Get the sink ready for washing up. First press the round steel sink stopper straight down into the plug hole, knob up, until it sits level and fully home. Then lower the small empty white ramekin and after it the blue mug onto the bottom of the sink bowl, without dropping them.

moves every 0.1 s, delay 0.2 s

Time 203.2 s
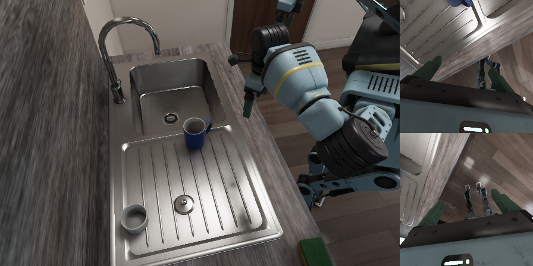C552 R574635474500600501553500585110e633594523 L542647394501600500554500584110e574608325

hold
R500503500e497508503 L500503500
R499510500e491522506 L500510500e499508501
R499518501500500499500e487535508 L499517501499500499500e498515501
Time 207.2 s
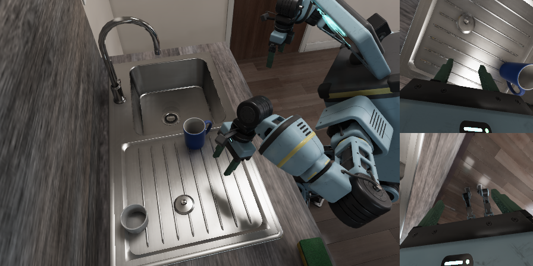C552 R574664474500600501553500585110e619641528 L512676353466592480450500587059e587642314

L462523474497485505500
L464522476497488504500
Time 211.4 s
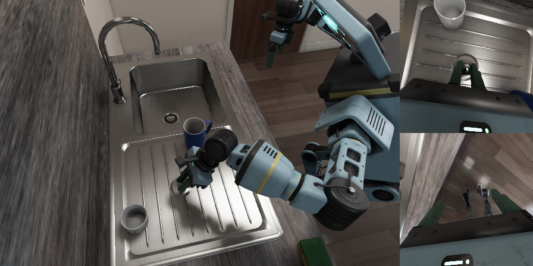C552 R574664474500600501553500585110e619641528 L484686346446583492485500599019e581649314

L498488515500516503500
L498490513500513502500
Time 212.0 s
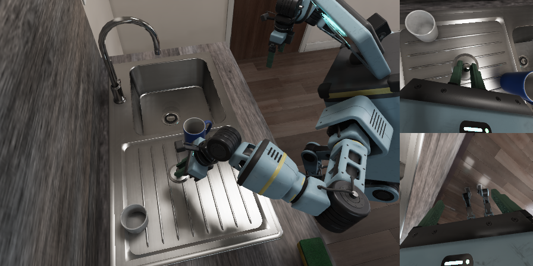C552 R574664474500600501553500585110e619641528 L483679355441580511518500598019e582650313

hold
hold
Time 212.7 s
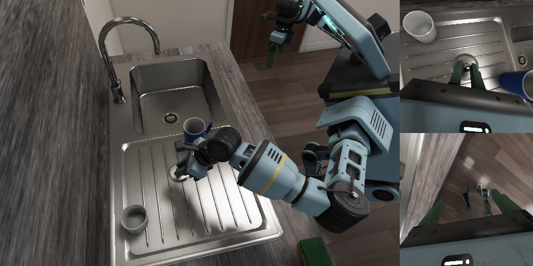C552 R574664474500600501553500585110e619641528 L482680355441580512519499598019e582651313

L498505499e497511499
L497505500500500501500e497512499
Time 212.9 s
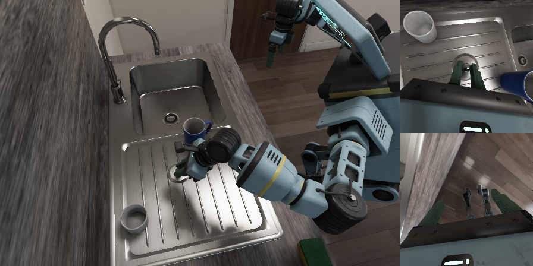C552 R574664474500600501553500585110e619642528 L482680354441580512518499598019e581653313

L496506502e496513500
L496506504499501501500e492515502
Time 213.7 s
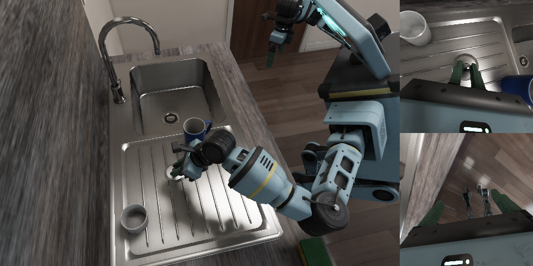C552 R574664474500600501553500585110e619641528 L478684358439579513521500598019e576664314

L494495520500504501500e486508510
Re501500500 L494492522500504501500e485504512
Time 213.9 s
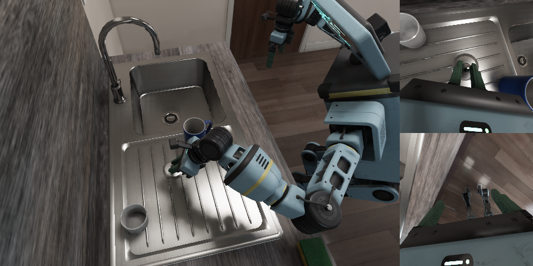C552 R574664474500600501553500585110e619642528 L476684362440579515525500597019e571667317

Re501500501 L493489523501505501500e485500512
Re501500501 L494485523501505501500e485497513
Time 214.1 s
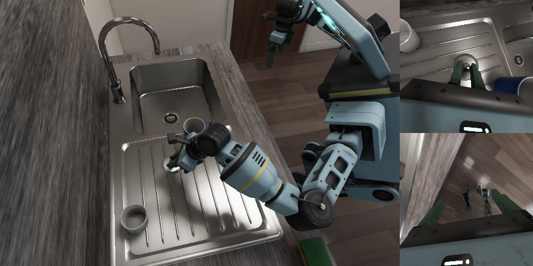C552 R574664474500600501553500585110e619641528 L475683367440578517528500596019e568669320

Re500500499 L495484522500504501500e486496513
L496482521500504501500e487494514
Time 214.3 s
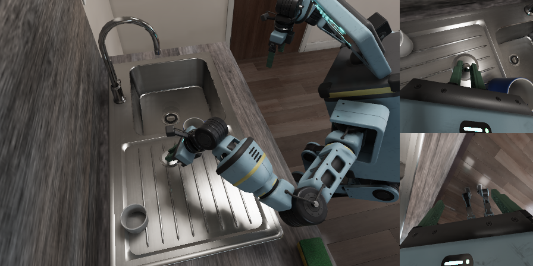C552 R574664474500600501553500585110e619641528 L474681371440578519530500595019e566668321

Re500499499 L497479520500505501500e488491513
L497478518500504501500e489489513
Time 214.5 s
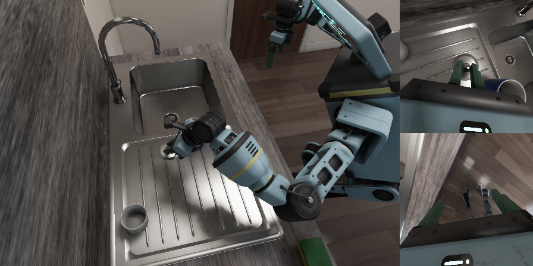C552 R574664474500600501553500585110e619641528 L473678376440577521533500594019e563668324

L498477517501503501500e491488512
L499478515501503500500e491487512
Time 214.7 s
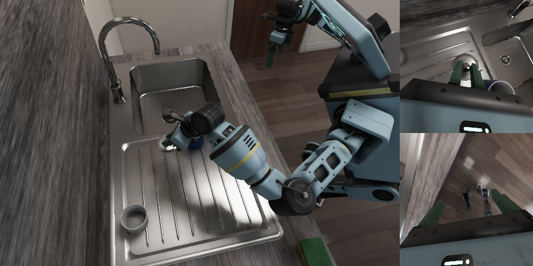C552 R574664474500600501553500585110e619641528 L472673380441577523537500593019e560666327

L500479512500502500500e494487510
L501480511500502501500e496486508
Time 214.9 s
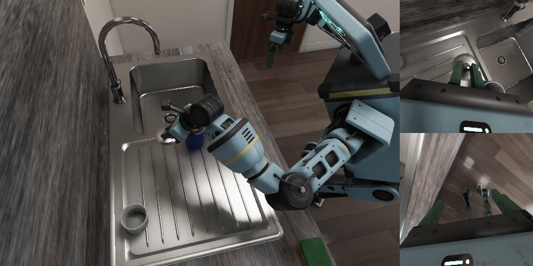C552 R574664474500600501553500585110e619641528 L471668384441577525539500592019e558663330

L501480509
L501483507
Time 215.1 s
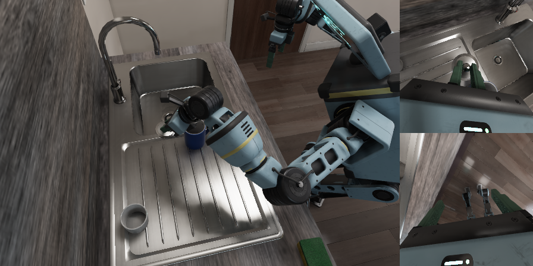C552 R574664474500600501553500585110e619641528 L471664387442577526541500591019e556660332

L501486505500501500500
L501489504e500490503
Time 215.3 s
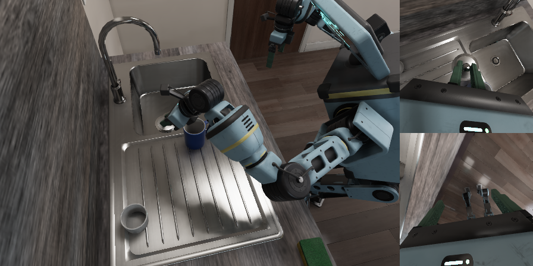C552 R574664474500600501553500585110e619641528 L471659389441576527542500591019e556658333

L501492503e501492501
L501495501
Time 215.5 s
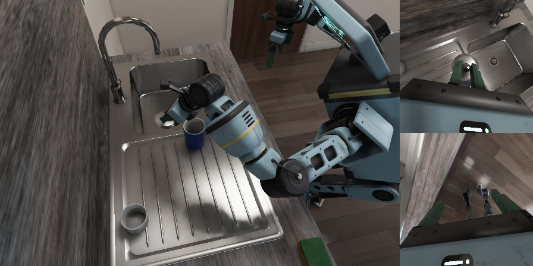C552 R574664474500600501553500585110e619641528 L472656390442576527542500591019e555655335

L500499500
hold
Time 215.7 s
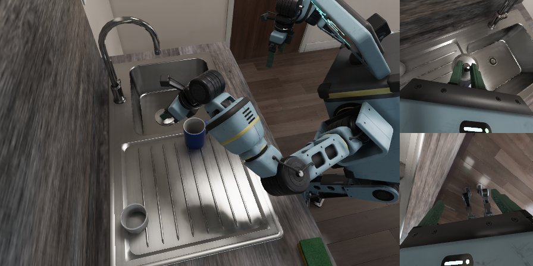C552 R574664474500600501553500585110e619641528 L472654391441576528542500591019e555654335

hold
hold
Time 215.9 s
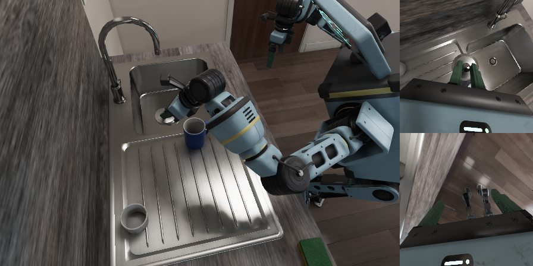C552 R574664474500600501553500585110e619641528 L472654391441576527542500591019e555654336

L497508510500502499500
L493517521499504498500
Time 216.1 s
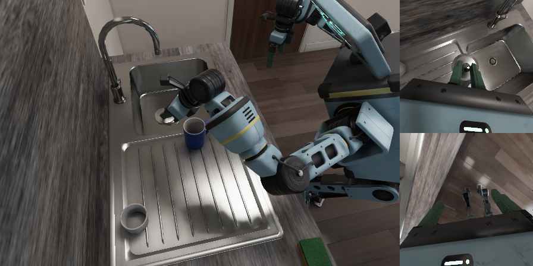C552 R574664474500600501553500585110e619641528 L472654391441576527542500591019e555654336

L489525531498504497500
L487529536498504496500
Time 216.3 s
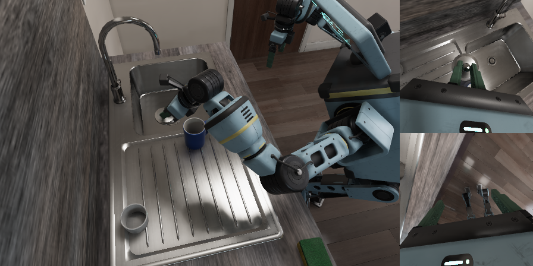C552 R574664474500600501553500585110e619641528 L470657395444577529545500589019e553654338

L487530539498503496500
L487528539498502496500
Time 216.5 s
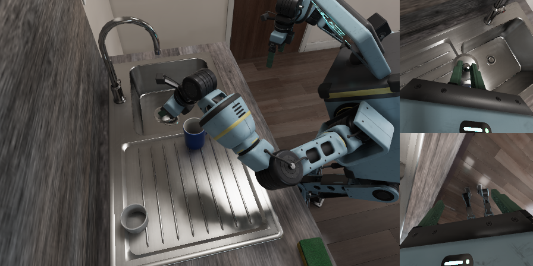C552 R574664474500600501553500585110e619641528 L468664403447580529548500588019e550654343

L487528540498501497500
L487527541498499497500
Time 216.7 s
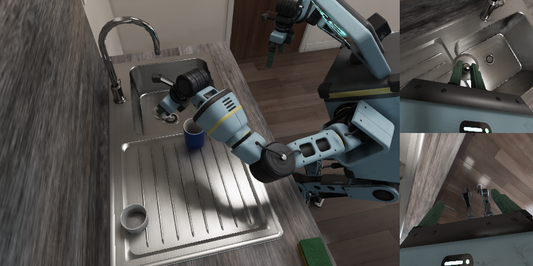C552 R574664474500600501553500585110e619641528 L465670411450582529549500587019e546654349

L487526541498497497500
L488526542498496497500
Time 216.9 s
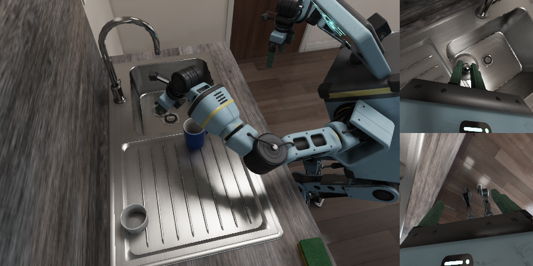C552 R574664474500600501553500585110e619641528 L462676420452583527549500587019e543655357

L489526541499494498500e490501543
L490527541499491498500e493501546
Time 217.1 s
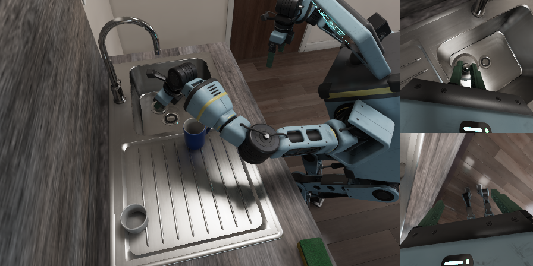C552 R574664474500600501553500585110e619641528 L459682430453585524546500589019e540655367

L493527540499489498500
L496530539499487498500
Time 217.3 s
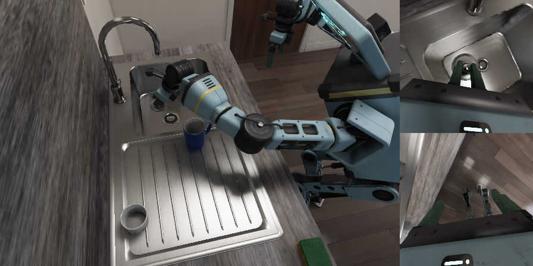C552 R574664474500600501553500585110e619641528 L457687436453586522542500591019e539656372

L500533536500486499500
L504535532500485500500
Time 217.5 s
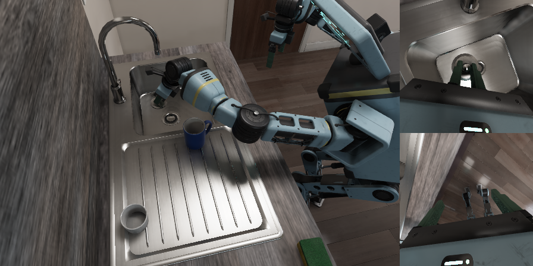C552 R574664474500600501553500585110e619641528 L456695448453587515531500595019e538657388

L508538528500485500500
L512540525500486500500
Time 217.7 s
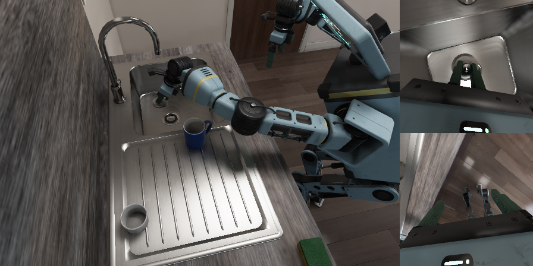C552 R574664474500600501553500585110e619641528 L456701453453587511523500597019e538659392

L515541519500488500500
L517539514500489500500
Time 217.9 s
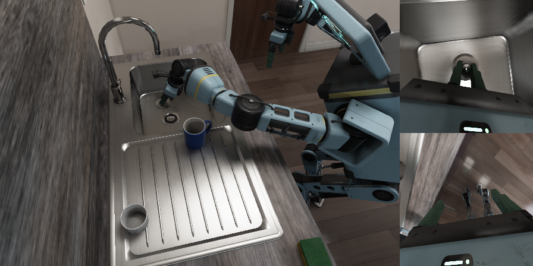C552 R574664474500600501553500585110e619641528 L458710459452587506512500599019e539662400

L514530509500492500500
L511521506500496499500
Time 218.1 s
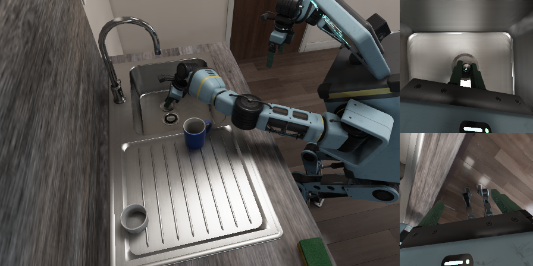C552 R574664474500600501553500585110e619641528 L462721464451587500500500600019e539668405

L506511502500498499500
hold
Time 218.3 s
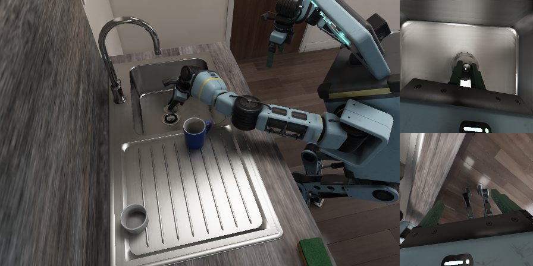C552 R574664474500600501553500585110e619641528 L465726465452587498497500600019e540670406

hold
hold
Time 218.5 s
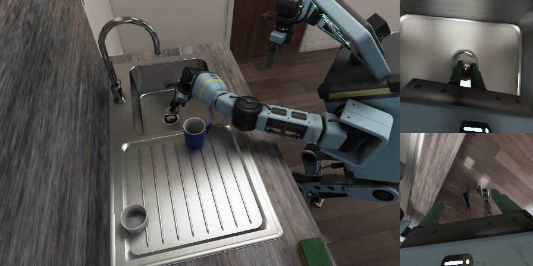C552 R574664474500600501553500585110e619641528 L465727465452588498496500600019e540670406

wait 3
L495513500
L491526500
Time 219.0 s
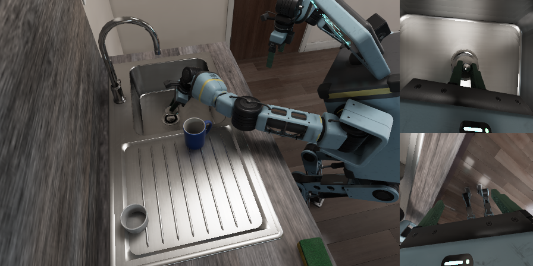C552 R574664474500600501553500585110e619641528 L465726465452588498496500600019e540670406

L492531501
L495527501
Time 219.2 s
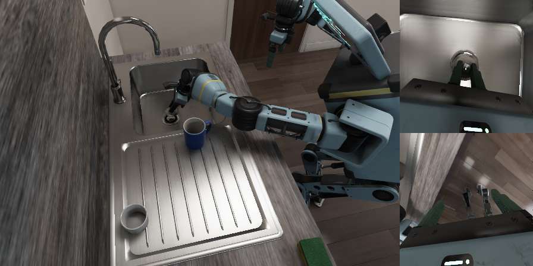C552 R574664474500600501553500585110e619641528 L464730465452588498496500600019e540672407

L499523501
L500519500
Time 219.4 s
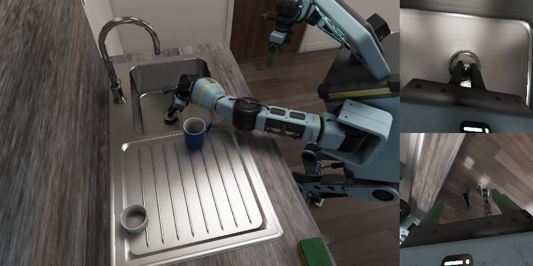C552 R574664474500600501553500585110e619641528 L462737465452588498496500600019e541676410

L500518500
L500524500
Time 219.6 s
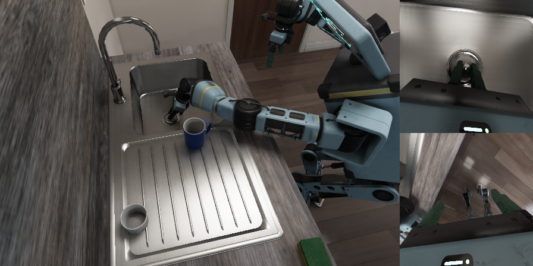C552 R575664474500600501553500585110e619641528 L462741465452587498496500600019e542679412

L500525500
hold
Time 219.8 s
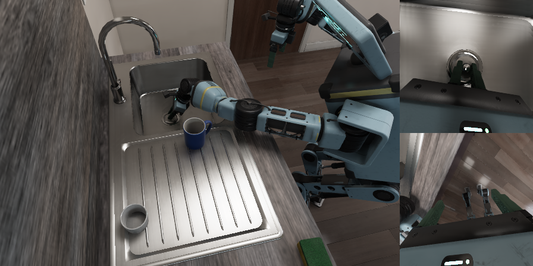C552 R575663473499600501553500585110e619641528 L462741465450587498496500600020e542679413

L501522500
hold
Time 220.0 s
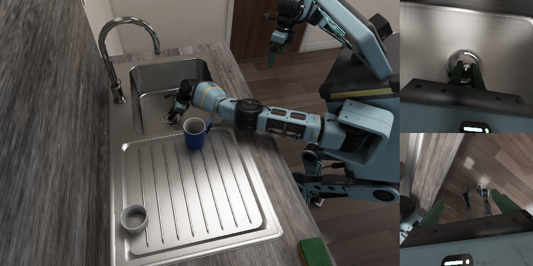C552 R575664474499600501553500585110e619641528 L462741465450586498496500600019e542680413

L501520500
L501511500
L501501500
L501499500
